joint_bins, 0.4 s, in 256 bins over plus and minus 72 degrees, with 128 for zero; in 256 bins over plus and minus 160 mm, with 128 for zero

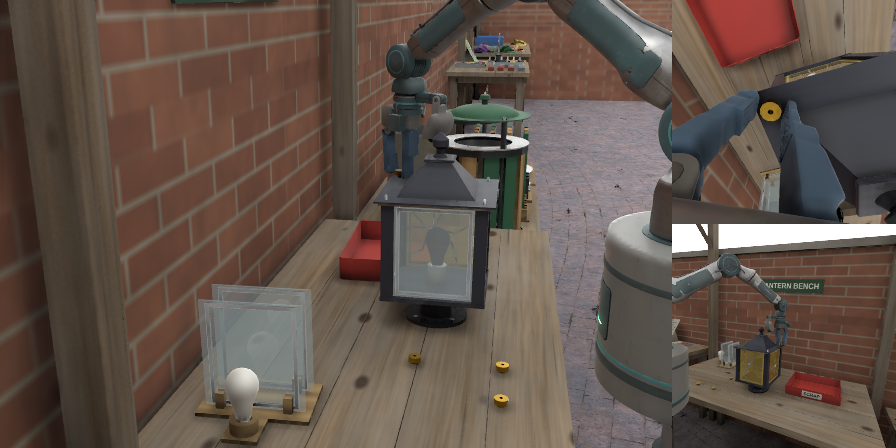R joints 29 48 75 0 56 -94, 616 -325 306, 1 0 -100, -91 42 -1, 32. Torso joints 301. Base. Camera 166 1273 684, 35 -89 -29, -93 -36 -1

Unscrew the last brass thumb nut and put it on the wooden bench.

126 129 125 127 129 220 92 128 128 128 128
